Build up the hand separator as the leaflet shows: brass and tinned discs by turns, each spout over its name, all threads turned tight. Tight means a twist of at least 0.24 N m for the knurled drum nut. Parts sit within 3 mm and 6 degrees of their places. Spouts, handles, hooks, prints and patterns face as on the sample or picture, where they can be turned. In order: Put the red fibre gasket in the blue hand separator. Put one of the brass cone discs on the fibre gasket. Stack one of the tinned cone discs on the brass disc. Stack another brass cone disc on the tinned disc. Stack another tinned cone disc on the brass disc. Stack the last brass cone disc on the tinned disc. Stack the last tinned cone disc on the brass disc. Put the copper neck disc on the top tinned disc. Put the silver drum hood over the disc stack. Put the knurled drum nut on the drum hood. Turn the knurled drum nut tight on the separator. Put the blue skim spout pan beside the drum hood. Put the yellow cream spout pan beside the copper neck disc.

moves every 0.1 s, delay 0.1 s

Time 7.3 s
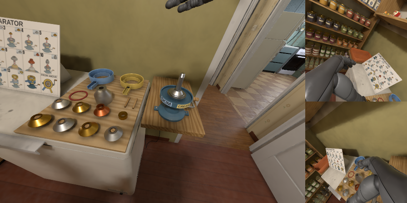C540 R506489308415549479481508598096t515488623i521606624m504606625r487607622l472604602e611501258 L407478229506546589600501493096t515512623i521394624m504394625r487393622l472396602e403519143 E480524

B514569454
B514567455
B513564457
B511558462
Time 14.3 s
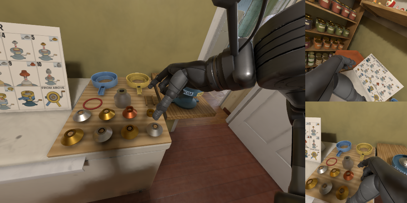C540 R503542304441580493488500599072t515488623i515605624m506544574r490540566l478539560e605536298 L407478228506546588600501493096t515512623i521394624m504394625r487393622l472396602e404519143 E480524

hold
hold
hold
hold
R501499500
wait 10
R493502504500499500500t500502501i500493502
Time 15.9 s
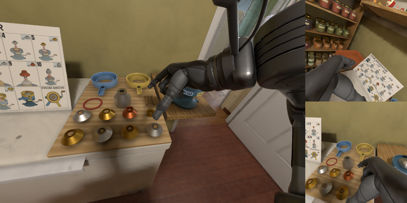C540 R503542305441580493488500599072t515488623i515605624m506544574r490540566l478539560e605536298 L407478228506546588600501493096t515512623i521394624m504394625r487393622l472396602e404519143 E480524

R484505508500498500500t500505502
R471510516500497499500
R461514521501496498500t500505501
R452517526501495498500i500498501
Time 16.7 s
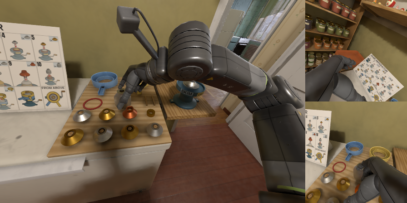C540 R476552319445582487477500597058t515496625i515595626m506544573r490540565l479539559e585538311 L407478228506546588600501493096t515512623i521394624m504394625r487393622l472396602e404518142 E480524

R449519528501494499500t500499499i500503499m500500501r500500501l500500501
R451519527501494499500
R454520525501495499500m500500503r500500502l500500502
R458521523501496499500r500500501
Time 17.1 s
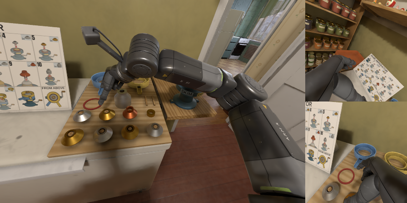C540 R456560329448584483469500595059t515497624i515597625m506543573r490540566l479539560e568541316 L407479229506546588600501493096t515512623i521394624m504394625r487393622l472396602e404519142 E480524

R463523520501496499500
R474521514501497500500
R485518508
R495510504
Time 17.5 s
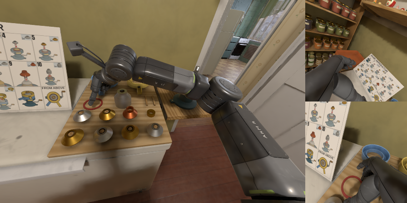C540 R443569336450585481464500593060t515496624i515598625m506544574r490540566l478539560e554545318 L407479229506546588600501493096t515512623i521394624m504394625r487393622l472396602e404519142 E480524

hold
hold
hold
hold
hold
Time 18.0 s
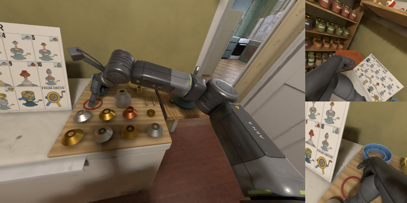C540 R442571337450584481464499593060t515496624i515598625m506544574r490540566l478539560e553547318 L407479229506546588600501493096t515512623i521394624m504394625r487393622l472396602e404519142 E480524

hold
R502498499
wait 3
R501502499t500504500i500497500
R501507498501499500500t500504501i500497501
R501512498t500508501i500493501m500500498r500501498l501500498
R501514498t500503500i500496500m500500501r500501500l501500500
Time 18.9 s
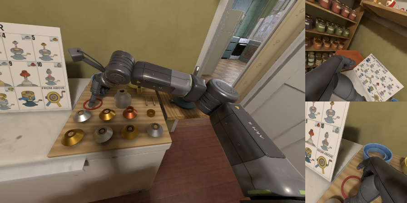C540 R442572336450585481463499593056t515499625i515596626m506544574r490540566l478539560e554548318 L407479229506546588600501493096t515512623i521394624m504394625r487393622l472396602e404519142 E480524

R501514498t500504500i500497500m500500499r500500499
R501511499t500499499i500502499m500500501r500500501l500500501
R501505499i500501500
hold
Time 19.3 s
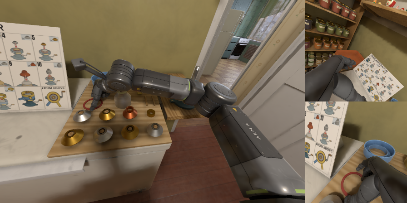C540 R442577336450585481463499593050t516503625i515592626m506544574r490540565l479539559e554550318 L407479229506546588600501493096t515512623i521394624m504394625r487393622l472396602e404519142 E480524

Rt499499500
R501499500
hold
Rt500508500i500496499
Rt500513500i500491499
Rt500513500i500489500
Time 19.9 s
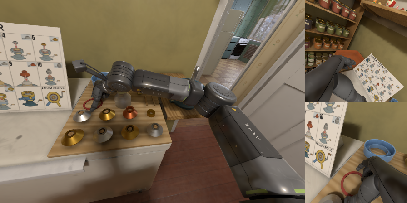C540 R442578336450585481463499593051t516502624i515591626m506544574r490540566l479539560e554551318 L407479229506546588600501493096t515512623i521394624m504394625r487393622l472396602e404519142 E480524

Rt499512500i500487500
Rt499510500i500499500
Rt499501500i500497500
Rt499505500i500493500m500500498r500500498l500500498
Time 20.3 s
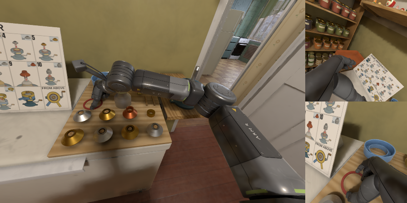C540 R442578336450585481463499593036t516513625i515583625m506544574r490540566l479539560e554551318 L407479229506546588600501493096t515512623i521394624m504394625r487393622l472396602e404519142 E480524

Rt500508499i501487499m500500497r500500497
Rt499510499m500500497l501500497
Ri501488499m500500497r500500497
Rm500500497r500500497l501501498
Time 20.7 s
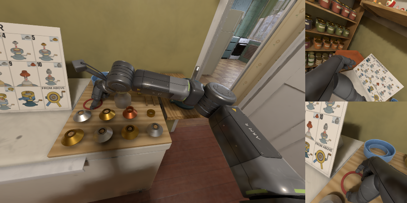C540 R442578336450585481463499593036t516512625i515583625m506544571r490540563l479539557e554551318 L407479229506546588600501493096t515512623i521394624m504394625r487393622l472396602e404519142 E480524

Rm500500497l501501498
Rm500500497r500500497l500500498
R501498499m500500497l500500498
R501491499500500500500
R503482500m500500497r500501497l500501498
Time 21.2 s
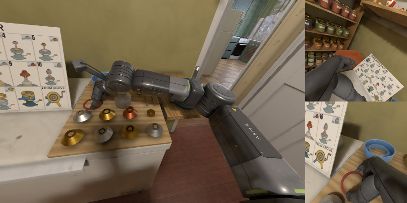C540 R442578336450585481463499593036t516512625i515583625m506544566r490540559l479540554e554550318 L407479229506546588600501493096t515512623i521394624m504394625r487393622l472396602e404519142 E480524

R508468501500501500500
R517459502500503500500
R529458504500505500500m500501498r500501499l500501499
R540463506500507500500
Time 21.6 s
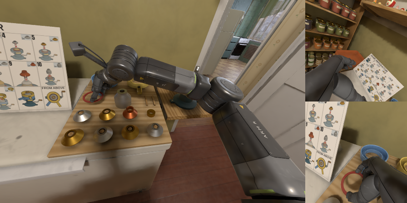C540 R446566337450585482465499594036t515512625i515583625m506544564r490541557l478541552e555545318 L407479228506546588600501493096t515512623i521394624m504394625r487393622l472396602e404519142 E480524

R550470508500509500500
R555474509500510500500r499501499l500500499
R558478509500511500500e545489489
R558478509500511500500
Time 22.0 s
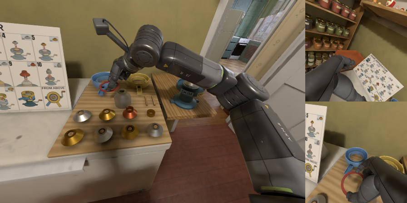C540 R467554341448585490479499598037t515512625i515583625m506545562r490542556l478542551e573539315 L407479229506546588600501493096t515512623i521394624m504394625r487393622l472396602e404519142 E480524

R558478509500510500500
R558478509500510499500
R558479509500510499500
R558478508500511500500
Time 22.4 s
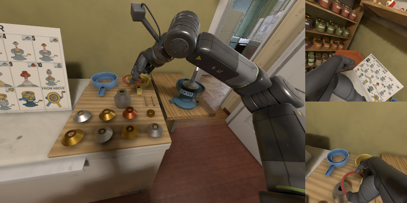C540 R486547344447585496491499600037t515512625i515583625m506545562r490542556l478542551e585538311 L407479229506546588600501493096t515512623i521394624m504394625r487393622l472396602e403519143 E480524

R558479509500511500500
R557478509500511500500
R557479509500510499500
R556478509500510500500
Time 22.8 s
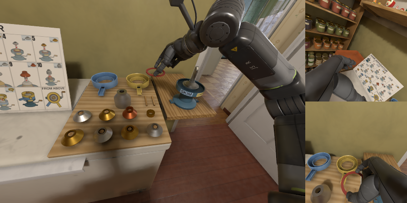C540 R508539348447585504506499600037t515512625i515583625m506545562r490542556l478542551e598537304 L407479229506546588600501493096t515512623i521394624m504394625r487393622l472396602e403519143 E480524

R557478509500511500500e525498479
R556479509500511500500
R556481509499510499500
R552485509500509499500
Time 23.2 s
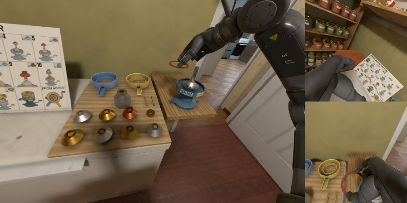C540 R530531352448585512520499598037t515512625i515583625m506545562r490542556l478542551e608537296 L407479229506546588600501493096t515512623i521394624m504394625r487393622l472396602e403519143 E480524

R545496508500508500500
R535509506500507500500
R523522504500505500500
R513531502
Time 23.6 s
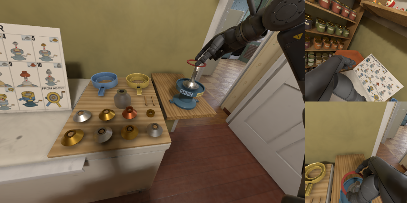C540 R548532356449585517530499595037t515512625i515583625m506545562r490542556l478542551e616541289 L407479229506546588600501493096t515512623i521394624m504394625r487393622l472396602e403519143 E480524

R506537501
R502537500500501500500
R500532499
R500524499
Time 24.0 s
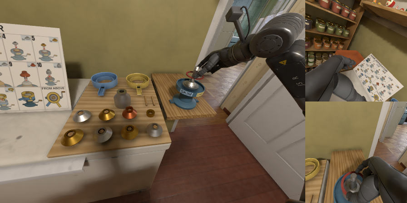C540 R549545356450585518532499595037t515512625i515583625m506545562r490542556l478542551e620546285 L407479229506546588600501493096t515512623i521394624m504394625r487393622l472396602e403519143 E480524

R500513500
hold
R499500500
hold
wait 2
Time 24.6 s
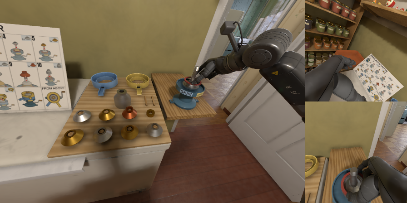C540 R549550356450585518532499595037t515512625i515583625m506545562r490542556l478542551e622548283 L407479229506546588600501493096t515512623i521394624m504394625r487393622l472396602e403519143 E480524

hold
R499499500
hold
R499500500
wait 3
R499504501
